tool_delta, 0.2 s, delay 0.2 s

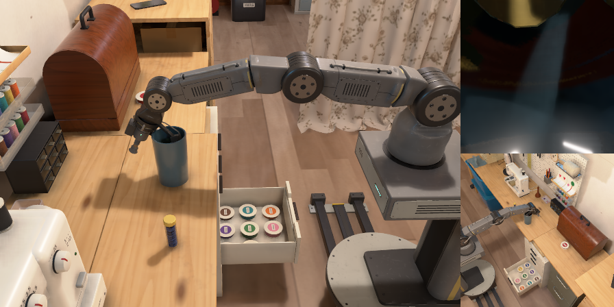R -275 652 891, -47 88 1, -1 1 -100, 40. Base. Camera 1470, -1 60 80, 100 1 0

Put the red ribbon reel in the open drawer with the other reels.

R500499502500499500500 B500483500
